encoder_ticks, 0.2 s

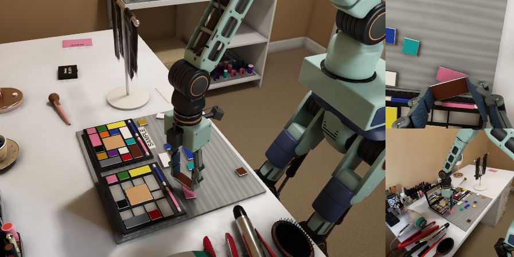R joints 2 47 8 100 -11 34 -9, 531 34 67, -2 -1 -100, -36 93 0, 57. Torso joints 367. Base. Camera 832 635 732, -37 -70 -61, -90 43 5
2066,2587,2135,3183,1926,2440,1950,57,367,0,0,2048

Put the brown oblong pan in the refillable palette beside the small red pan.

2018,2642,2104,3063,1971,2497,2063,54,367,0,0,2048
